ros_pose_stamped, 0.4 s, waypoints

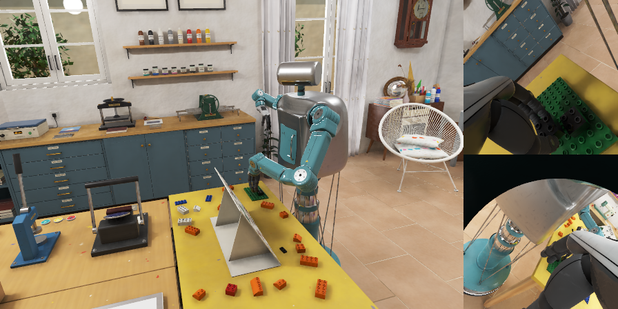R 102 -398 291, 1 0 -100, 0 100 0, 96, tips 15 -12 123, 21 106 124, 4 106 125. L 330 8 54, 0 0 -100, -1 100 0, 27, tips 15 -26 124, 21 -67 125, 4 -68 125. Base. Camera 795 1385 756, -23 -92 -33, -96 26 -5
right_pose: {position: {x: 0.1021, y: -0.3984, z: 0.2908}, orientation: {x: 0.000, y: 1.000, z: 0.000, w: 0.003}}
right_gripper: {position: 0.0960}
right_thumb: {thumb_x: 0.0151, thumb_y: -0.0120, thumb_z: 0.1231}
right_index: {index_x: 0.0212, index_y: 0.1057, index_z: 0.1242}
right_middle: {middle_x: 0.0041, middle_y: 0.1062, middle_z: 0.1253}
left_pose: {position: {x: 0.3305, y: 0.0078, z: 0.0542}, orientation: {x: 0.005, y: -1.000, z: -0.002, w: 0.000}}
left_gripper: {position: 0.0268}
left_thumb: {thumb_x: 0.0154, thumb_y: -0.0257, thumb_z: 0.1240}
left_index: {index_x: 0.0206, index_y: -0.0673, index_z: 0.1255}
left_middle: {middle_x: 0.0043, middle_y: -0.0678, middle_z: 0.1247}
base: {forward: 0.0000, left: 0.0000, turn_left: 0.000}

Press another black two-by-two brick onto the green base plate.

right_pose: {position: {x: 0.1022, y: -0.3984, z: 0.2908}, orientation: {x: 0.000, y: 1.000, z: 0.000, w: 0.003}}
right_thumb: {thumb_x: 0.0150, thumb_y: -0.0119, thumb_z: 0.1231}
right_index: {index_x: 0.0212, index_y: 0.1056, index_z: 0.1243}
left_pose: {position: {x: 0.3301, y: 0.0089, z: 0.0483}, orientation: {x: -0.009, y: -1.000, z: 0.007, w: 0.004}}
left_gripper: {position: 0.0119}
left_thumb: {thumb_x: 0.0164, thumb_y: -0.0381, thumb_z: 0.1212}
left_index: {index_x: 0.0203, index_y: -0.0578, index_z: 0.1232}
left_middle: {middle_x: 0.0044, middle_y: -0.0634, middle_z: 0.1232}
